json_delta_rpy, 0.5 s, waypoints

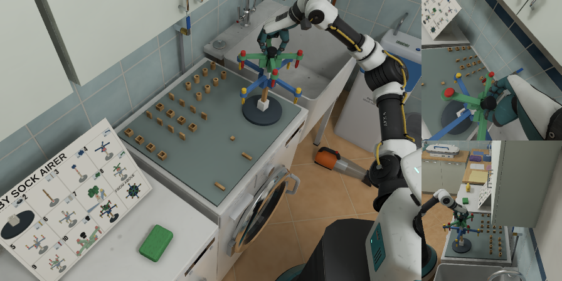R 386 -615 1162, 0 0 -100, 99 -12 0, 27, tips 14 25 124, 24 66 126, 6 67 125, -10 41 57, -22 41 51. Base. Camera 463 367 1901, 8 -61 -79, -99 -13 0

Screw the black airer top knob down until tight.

{"arm": {"position": {"x": -1.1, "y": 0.0, "z": -0.8}, "rotation": {"roll": 0.1, "pitch": 0.1, "yaw": 8.9}, "grip": 0.39, "thumb": {"thumb_x": -0.3, "thumb_y": -6.6, "thumb_z": 0.2}, "index": {"index_x": 0.1, "index_y": 7.5, "index_z": 0.2}, "middle": {"middle_x": 0.0, "middle_y": 6.3, "middle_z": 0.4}, "ring": {"ring_x": -0.1, "ring_y": 0.2, "ring_z": 1.7}, "little": {"little_x": 0.0, "little_y": -0.9, "little_z": 0.8}}, "base": {"forward": 0.3, "left": 0.3, "turn_left": 0.0}}
